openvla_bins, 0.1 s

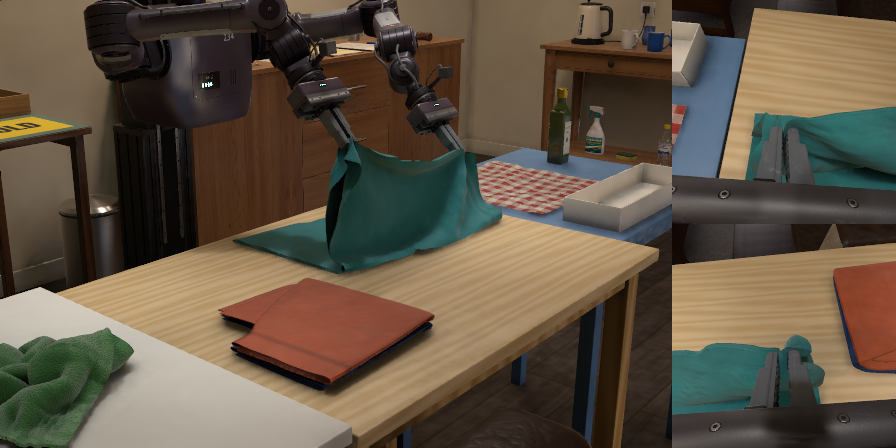R 18 -152 1617, 52 83 -21, -66 23 -71, 9. L 259 -155 1900, 53 81 -24, -67 23 -71, 3. Base. Camera 582, -1 -95 -30

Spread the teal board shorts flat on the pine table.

122 132 136 127 128 127 11 124 131 132 125 129 125 0 128 128 128
